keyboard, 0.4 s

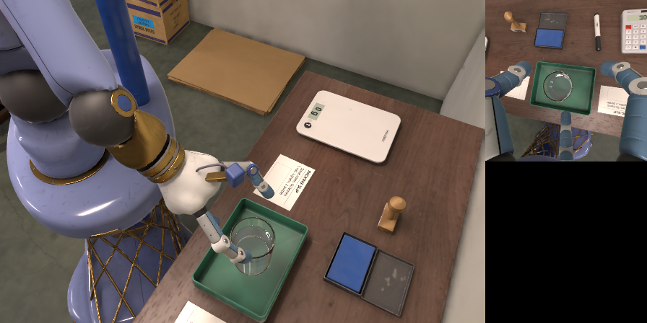R -6 516 289, 60 80 -10, -66 41 -63, 101, tips 0 -59 147, 51 29 147, -51 29 147. Camera 723, 0 79 61, 100 0 0

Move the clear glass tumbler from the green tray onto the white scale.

> d3 f23 w23 i5 e13 j9
